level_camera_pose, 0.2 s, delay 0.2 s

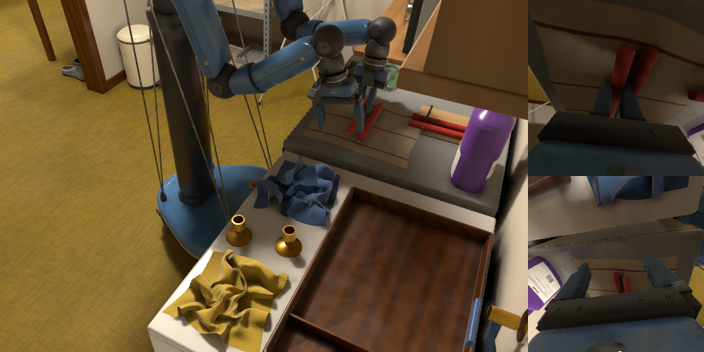R 201 664 934, 23 97 -12, -86 26 45, 94. L 300 728 1114, -12 97 -23, 89 0 -46, 20. Base. Camera 1610, 0 67 74, 100 0 0
R550666484523597488414526545094 L575682528488597477589500454020 B500500500

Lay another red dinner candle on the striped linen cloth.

L575684528488597477589500454017
